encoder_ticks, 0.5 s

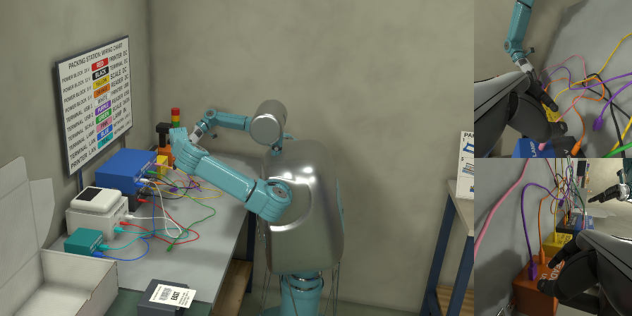R joints 102 67 -84 56 145 -68 -137, 656 -461 66, 74 13 -67, -13 99 4, 14, tips 17 28 124, 16 69 126, 7 45 66. L joints 132 3 -107 77 -57 37 139, 573 -143 131, 39 -11 -92, 16 99 -5, 11, tips 15 -28 124, 16 -66 125, 7 -43 75. Torso joints 141. Base. Camera -2 1637 974, 16 -90 -40, -98 -19 4
3208,2810,1088,2685,3700,1269,490,14,17,28,124,16,69,126,7,45,66,3553,2079,832,2925,1401,2466,3630,11,15,-28,124,16,-66,125,7,-43,75,141,0,0,2048

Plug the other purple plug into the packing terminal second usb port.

3226,2820,1093,2702,3686,1261,514,16,16,25,124,16,69,126,7,43,74,3561,2080,838,2924,1406,2475,3631,12,15,-27,124,15,-67,126,7,-43,75,141,0,0,2048
